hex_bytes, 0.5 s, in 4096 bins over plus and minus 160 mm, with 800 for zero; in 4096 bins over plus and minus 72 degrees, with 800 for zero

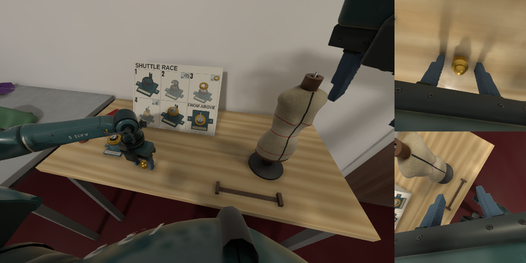R 214 96 157, 36 91 21, 50 0 -86, 57. L -205 472 322, 0 100 0, 95 0 -32, 55. Base. Head 11 43. Camera 485, 0 68 73, 100 0 0

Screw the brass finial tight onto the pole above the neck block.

8008008008008008007BD7FF7FF80680580E800FCE800800800800800
